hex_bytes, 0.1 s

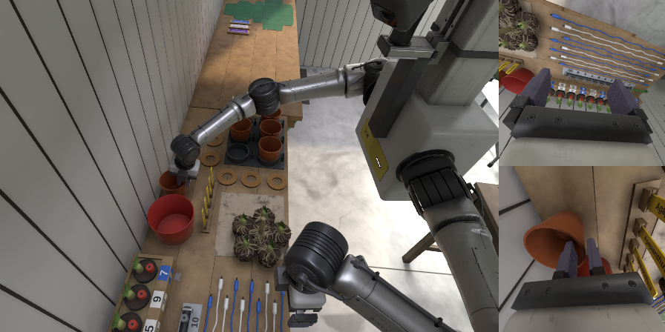R -188 869 657, -13 99 1, 99 13 -8, 20. L 122 580 180, 0 100 0, 2 0 -100, 94. Base. Camera 956, 4 76 65, 100 -6 0

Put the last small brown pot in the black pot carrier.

8037FE83E800800800C9E800800800800800800000800800800
